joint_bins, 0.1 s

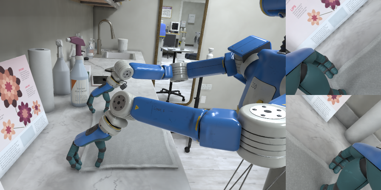R joints 62 34 -45 66 44 -66 32, 757 -147 931, 0 -1 -100, 100 9 0, 38, tips 15 20 124, 21 73 125, 4 73 125. L joints 68 55 -68 80 55 -59 54, 721 235 931, 0 1 -100, -99 -10 0, 38, tips 15 -20 124, 21 -73 125, 4 -73 125. Torso joints 605. Base. Camera 595 762 1349, -4 -94 -34, -100 1 8

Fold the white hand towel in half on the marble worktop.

127 129 128 130 128 128 129 78 128 130 128 128 126 128 128 126 128 128 128 128 129 128 128 129 78 128 126 128 128 130 128 128 130 128 128 128 128 128
